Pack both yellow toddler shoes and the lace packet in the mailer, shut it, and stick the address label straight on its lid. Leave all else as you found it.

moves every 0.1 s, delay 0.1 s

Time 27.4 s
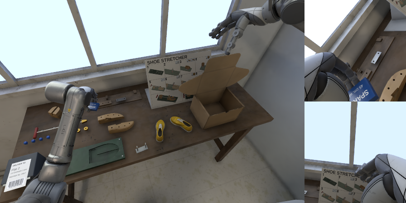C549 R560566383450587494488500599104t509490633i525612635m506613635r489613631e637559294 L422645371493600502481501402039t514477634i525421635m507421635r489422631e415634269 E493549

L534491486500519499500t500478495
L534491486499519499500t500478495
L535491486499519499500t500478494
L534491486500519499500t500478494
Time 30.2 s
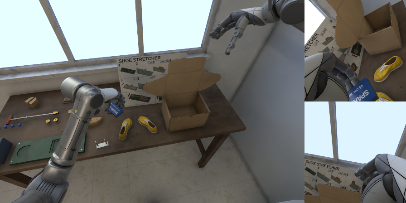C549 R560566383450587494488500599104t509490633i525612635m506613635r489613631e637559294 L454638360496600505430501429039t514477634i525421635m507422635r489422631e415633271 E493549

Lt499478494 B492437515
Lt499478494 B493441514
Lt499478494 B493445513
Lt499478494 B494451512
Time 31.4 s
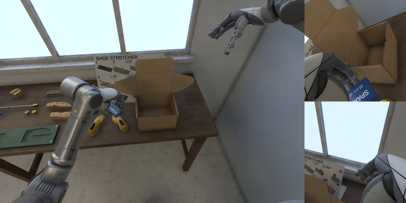C549 R559566383450586494488500599104t509490633i525612635m506613635r489613631e636559295 L453638360496600505430501429039t514477634i525421635m507422635r489422631e414633270 E493549

Lt499478494
Lt499478494
Lt499478494
Lt499478494
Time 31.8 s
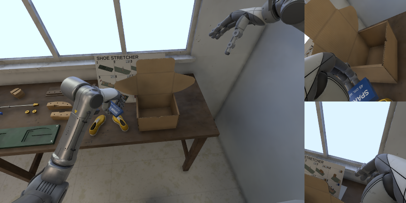C549 R560566383450587494488500599104t509490633i525612635m506613635r489613631e638559295 L454638360496600505430501429039t514477634i525421635m507421635r489422631e416633271 E493549

Lt499478495
Lt499478495
Lt499478494
Lt499478494
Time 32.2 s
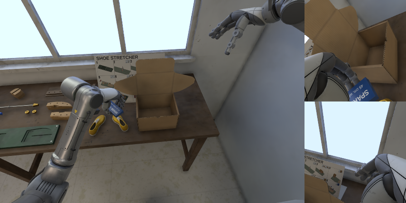C549 R560566383450587494488500599104t509490633i525612635m506613635r489613631e637559294 L454638360496600505430501429039t514477634i525421635m507422635r489422631e415633271 E493549

L508499502500504500500t499478494
L520500507500510500500t499478494
L531501512500516500500t499478494
L536501514500518500500t499478494
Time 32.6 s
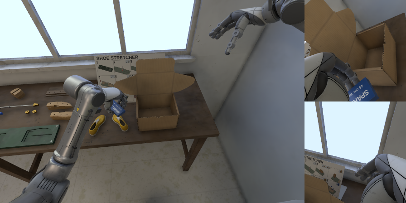C549 R560566383450587494488500599104t509490633i525612635m506613635r489613631e637559295 L458638362496600505425501433039t514477634i525421635m507421635r489422631e416632274 E493549

L538500514501519499500t499478494e505483529
L539500514501520499500t499478495e500479531
L538501514501520499500t499478495
L538501514500519499500t499478494e510477532
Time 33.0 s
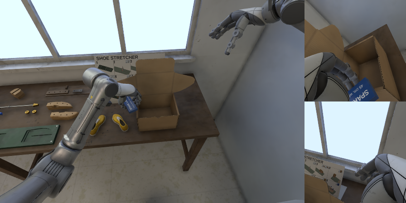C549 R560566383450587494488500599104t509490633i525612635m506613635r489613631e637559294 L474639368497600506410500456039t514477634i525421635m507421635r489422631e418625285 E493549

L539502514500519499500t499478494e509473534
L539504515501519499500t499478494e510470534
L531516512501516499500t499478494e507475527
L519530508501510499500t499478494e508488514
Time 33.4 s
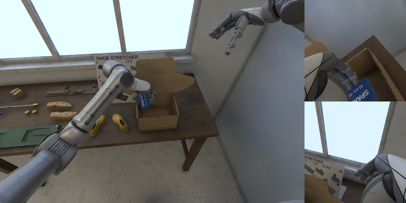C549 R560566383450587494488500599104t509490633i525612635m506613635r489613631e637559294 L490640374499600507402500482039t514477634i525421635m507421635r489422631e421615298 E493549

L508541504501505499500t499478494e503496505
L502545501t498478494e501500500
L498546500t498478495
L498547500t498478495
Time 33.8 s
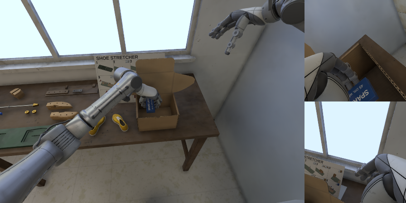C549 R560566382450587494488500599104t509490633i525612635m506613635r489613631e637559294 L496655377500600507400500492039t514477634i525421635m507421635r489422631e423611302 E493549

L499545500t498478494
L499540500t498478494
L499532499t498478494
L499525499t498478494
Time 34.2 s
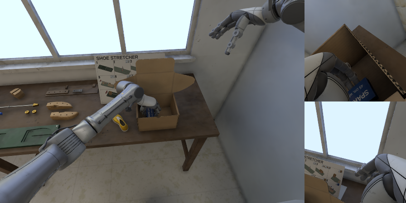C549 R560566383450587494488500599104t509490633i525612635m506613635r489613631e637559294 L495674378500600507400501492039t514477634i525421635m507422635r489422631e427614300 E493549

L499516498t498478494
Lt498478494
Lt498478494
Lt498478494
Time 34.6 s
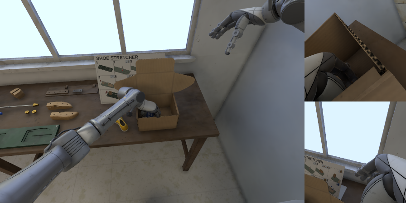C549 R560566383450587494488500599104t509490633i525612635m506613635r489613631e637559294 L496681378500600507400501492039t514477634i525421635m507422635r489422631e430615299 E493549

Lt498478494
Lt498478495
Lt498478495
L498500498t498478494
Lt498478494
Lt498478494
Lt498478494
Lt498478494
Lt499484497i500507499m500506499r500503499
Lt499496500i500502500m500502500r500501500
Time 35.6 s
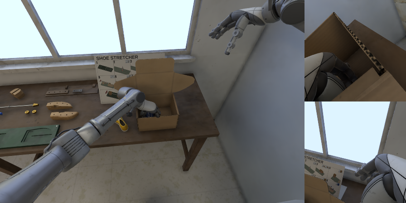C549 R560566383450587494488500599104t509490633i525612635m506613635r489613631e637559294 L495681378499600507400500492039t514477634i525421635m507422635r489422631e430615299 E493549

Lt500501500i500499500m500499500r500499500
hold
Li500499500m500499500r500499500
Lt500500499i500499500m500499500r500499500
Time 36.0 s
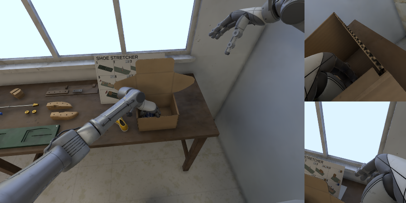C549 R560566383450587494488500599104t509490633i525612635m506613635r489613631e637559294 L495681378499600507400500492043t514479634i525420635m507420635r489421631e430615299 E493549

Lt500502500i500496500m500496500r500497500
Lt499504500i500495500r500496500
Lt500503500
hold
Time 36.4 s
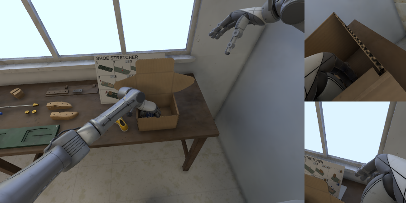C549 R560566383450587494488500599104t509490633i525612635m506613635r489613631e637559294 L495681378499600507400500492048t513481634i525417635m507417635r489418631e430615299 E493549

Li500501500m500499500r500498500
Li500501500
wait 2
L498484498t500502501i500498501m500498500r500498500
L498468498t499503501i500497501m500497500r500497500
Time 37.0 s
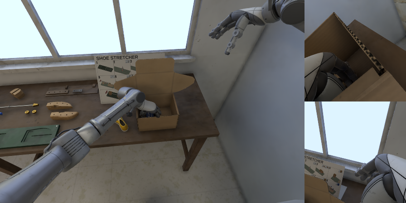C549 R560566383450587494488500599104t509490633i525612635m506613635r489613631e637559294 L495681378499600507400500492051t513483633i525416635m507415635r489415631e430615299 E493549

L499452498i500497500
L499445497
L500441497
L498442497
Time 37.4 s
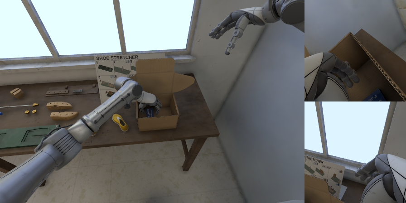C549 R560566383450587494488500599104t509490633i525612635m506613635r489613631e637559294 L495662377500600508400501492057t513486634i525412635m507412635r489412631e423614300 E493549

L489446496500497500500
L476453494500493500500
L460471491501488500500
L448488489502484501500
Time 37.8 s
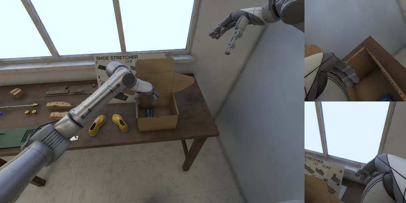C549 R560566383450586494488500599104t509490633i525612635m506613635r489613631e637559294 L488641375499600509401501485057t513486634i525412635m507412635r489412631e415610301 E493549

L443499488502483501500
L443502489503482501500
L446509490503482502500
L452517491503481502500
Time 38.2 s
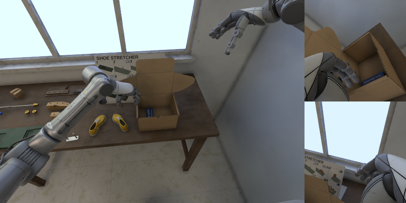C549 R560566383450587494488500599104t509490633i525612635m506613635r489613631e638559294 L466641371496599512408501461057t513486634i525412635m507412635r489412631e400615289 E493549

L467531493502482502500
L480543496503483502500e509525470
L492545498503486502500
L498537499502489501500
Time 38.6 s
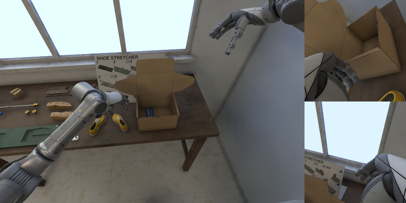C549 R560566383450587494488500599104t509490633i525612635m506613635r489613631e638559294 L453655370490599514420501439057t513486634i525412635m507412635r489412631e396623275 E493549

L501521499
hold
hold
L499499499
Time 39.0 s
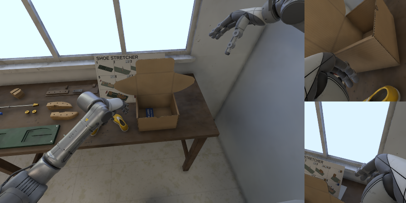C549 R560566383450587494488500599104t509490633i525612635m506613635r489613631e637559294 L453663370489598514425501434057t513486634i525412635m507412635r489412631e400628270 E493549

L499501499
L499510500
L499521500500501501500
L499527500
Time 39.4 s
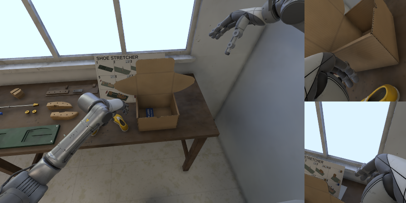C549 R560566383450587494488500599104t509490633i525612635m506613635r489613631e637559294 L453666370489598514425501434057t513486634i525412635m507412635r489412631e400628270 E493549

L499528500501501501500
L499527500501501500500
L498524499501502500500
L499514499
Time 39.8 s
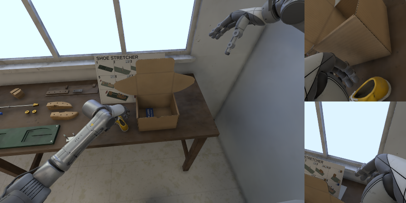C549 R560566383450587494488500599104t509490633i525612635m506613635r489613631e637559294 L453677370488598515424500436057t513486634i525412635m507412635r489412631e403630269 E493549

L499504499
hold
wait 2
Lt500498500i500502500m500502500r499502500
Lt501494500i500505500m500505500r499505500
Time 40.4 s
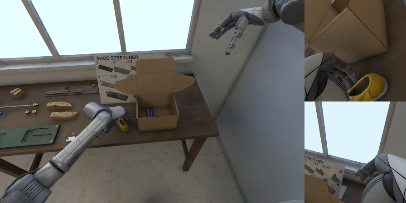C549 R560566383450587494488500599104t509490633i525612635m506613635r489613631e637559294 L453680370488598515423500436057t513486634i525412635m507412635r489412631e403630268 E493549

Lt501491500i500508500m500509500r500508500
Lt502490500i500510500m500510500r500510500
Lt502489500i500511500m500511500r500511500
Lt502489500i500511500m500511500r500511500
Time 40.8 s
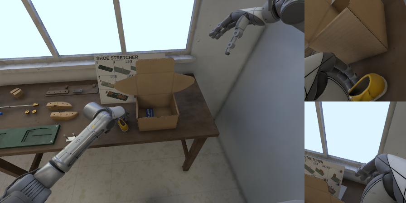C549 R560566383450587494488500599104t509490633i525612635m506613635r489613631e637559294 L453680370488598515423500436037t514476635i525422635m507422636r489422631e403630268 E493549

Lt501496500i500505500m500501500r500505500
Lt500492497i499502499m499502498r500501500
Lt501483494i499505497m499504497r500503499
Lt502477493i499509497m500506498
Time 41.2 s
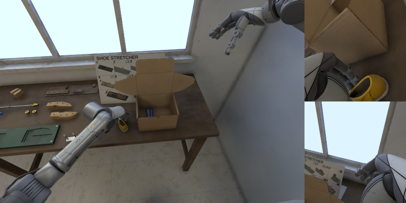C549 R560566383450587494488500599104t509490633i525612635m506613635r489613631e637559294 L453680370488598515423500436030t515473634i525427635m506425635r488427632e403630268 E493549

Lt501483495i499508498
Lt501486497
Lt500486497
Lt500486496
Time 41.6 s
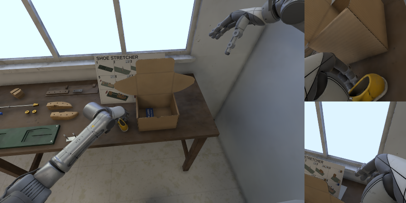C549 R560566383450587494488500599104t509490633i525612635m506613635r489613631e637559294 L453680370488598515423500436029t515472634i525427635m507425635r488427632e403630268 E493549

Lt501485496r500503499
L499497499t500485496i500506498
L499484499t500485496
L500468499500502500500t500485496
L500453497500507500500t500484496i499507499
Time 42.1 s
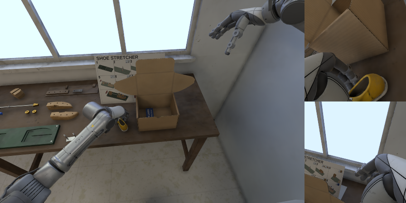C549 R560566383450587494488500599104t509490633i525612635m506613635r489613631e637559294 L453678370488598515423500436029t515472634i525428635m507426635r488427631e402630269 E493549

L500447494500512500500t500483496i499508499m499506498
L500445492500516500500t501481495i499509498m499507498e477477519
L502448491499519500500t501479494i499511497m499508497e479475521
L510452493499520500500t501479494m500508497r500503499
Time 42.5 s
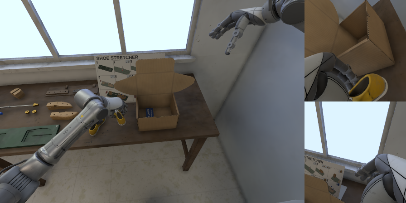C549 R560566383450587494488500599104t509490633i525612635m506613635r489613631e637559294 L453658369490598518414500448029t515471634i525428635m506425636r488428631e394623273 E493549

L522456497499519500500t501479494
L537470502499515499500t500479494
L549484507499511499500t500479494
L556494510499507500500t500479494
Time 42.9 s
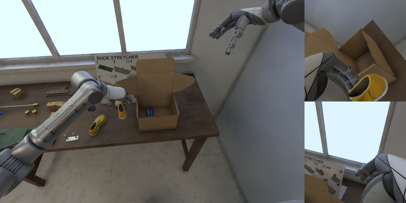C549 R560566383450587494488500599104t509490633i525612635m506613635r489613631e638559294 L462641368494598519404500471028t515471634i525428635m507426635r488428631e392614284 E493549

L557497510500505500500t500479494
L557499510501505499500t500479494
L555499510501505499500t500479494
L555498509501505499500t500479494
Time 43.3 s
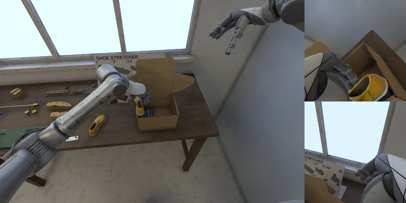C549 R560566383450587494488500599104t509490633i525612635m506613635r489613631e637559294 L485640372496598519402500480028t515471634i525428635m507426635r488428631e407612296 E493549

L553498509501504500500t500479494
L546498508501504500500t500479494
L535498506501503499500t500479494e524484517
L519499503t500479494e510487511
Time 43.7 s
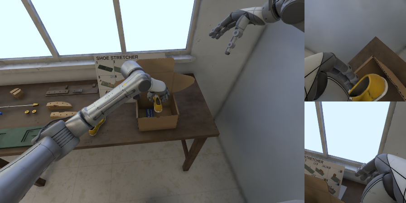C549 R560566383450587494488500599104t509490633i525612635m506613635r489613631e637559294 L507640376497598519401499487028t515471634i525428635m507426635r488428631e424608305 E493549

Lt500479494r501503499
Lt500479494
Lt499479494
L499501499t499479494
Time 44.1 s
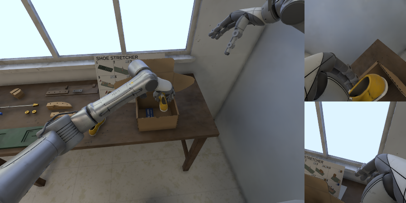C549 R560566382450587494488500599104t509490633i525612635m506613635r489613631e637559294 L512640377498598519401500488028t515471634i525428635m507426635r489428631e426605307 E493549

L500513501500498500500t499479494
L500527502500495500500t499479494
L499538501t499479494
L498543500t499479494
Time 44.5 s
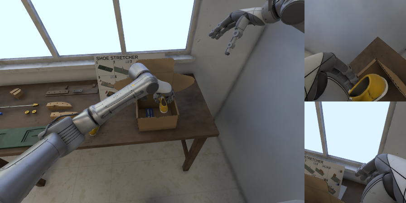C549 R560566383450587494488500599104t509490633i525612635m506613635r489613631e637559294 L512646378497598519401500485028t515471634i525428635m507426635r489428631e427607306 E493549

L499546499t499479494
L499546498t499479494
L499543498t499479494i499510497
L499537499t499479494
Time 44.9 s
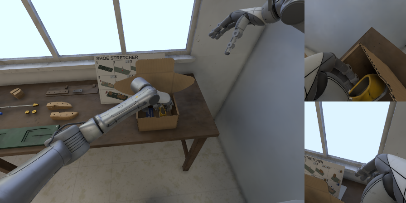C549 R560566383450587494488500599104t509490633i525612635m506613635r489613631e637559294 L512665378497598519401500484028t515471634i525428635m507426635r489428631e431613302 E493549

L499529499t499479494
L499521498t499479494
L499511498t499479494
Lt499479494
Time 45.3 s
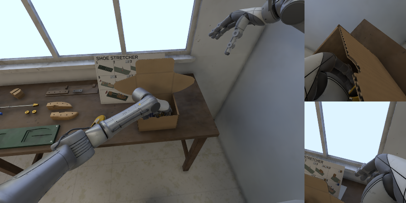C549 R560567383450587494488500599104t509490633i525612635m506613635r489613631e637559294 L512678379497598519401500484028t515471634i525428635m507426635r489428631e434615299 E493549

Lt499479494
Lt499479494
L499499499t499484496i499507498m500506498r500502499
Lt500495499i500502500m500502500r500501500
Lt500501500i500499500m500499500r500499500
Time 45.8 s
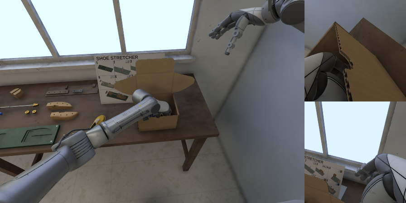C549 R560566383450587494488500599104t509490633i525612635m506613635r489613631e637559294 L512679379497598519401500484028t515472634i525428635m507426635r489428631e435616299 E493549

hold
Li500499500m500499500r500499500
Lt500500499i500499500m500499500r500499500
Lt500502500i500497500m500497500r500496500
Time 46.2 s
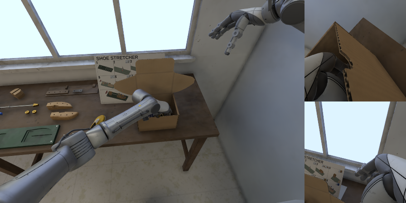C549 R560566383450587494488500599104t509490633i525612635m506613635r489613631e637559294 L512679379497598519401500484032t515474634i525426635m507424636r489426631e435616299 E493549

Lt499505500i500495500m500495500r500493500
Lt499506500i500495500m500497500r500493500
Lt499503500r500497500
hold
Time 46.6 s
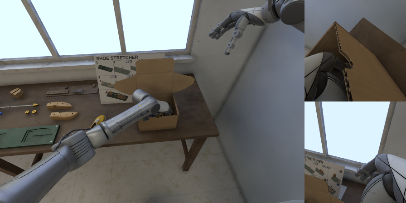C549 R560566383450587494488500599104t509490633i525612635m506613635r489613631e637559294 L512679379497598519401500484042t514479634i525421635m507420636r489419631e435616299 E493549

hold
L499485498t500501500i499498500m499498500r500499500
L499470498t499505500i499494500m499495500r500495500
L499456498t499507500i500492500m500493500r500492500
L499449497
